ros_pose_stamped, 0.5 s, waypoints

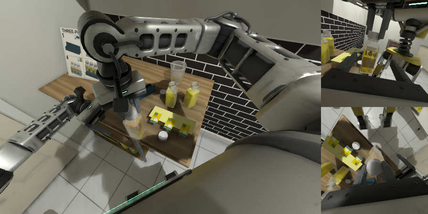R 328 -23 220, 0 1 -100, -15 99 0, 42. L 366 34 156, -71 -70 0, -70 71 0, 95. Base. Head -24 52. Camera 109 -30 500, 56 -25 -79, -41 -91 0
right_pose: {position: {x: 0.3282, y: -0.0226, z: 0.2205}, orientation: {x: -0.073, y: 0.997, z: 0.002, w: 0.002}}
right_gripper: {position: 0.0416}
left_pose: {position: {x: 0.3659, y: 0.0339, z: 0.1559}, orientation: {x: 0.269, y: -0.654, z: 0.268, w: 0.654}}
left_gripper: {position: 0.0950}
base: {forward: 0.0000, left: 0.0000, turn_left: 0.000}
head: {pan: -0.418, tilt: 0.908}

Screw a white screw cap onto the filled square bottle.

right_pose: {position: {x: 0.3001, y: -0.0392, z: 0.2408}, orientation: {x: -0.602, y: 0.798, z: 0.000, w: 0.000}}
right_gripper: {position: 0.0317}
left_pose: {position: {x: 0.2975, y: -0.0426, z: 0.1539}, orientation: {x: 0.194, y: -0.680, z: 0.191, w: 0.681}}
base: {forward: -0.0001, left: 0.0000, turn_left: 0.000}
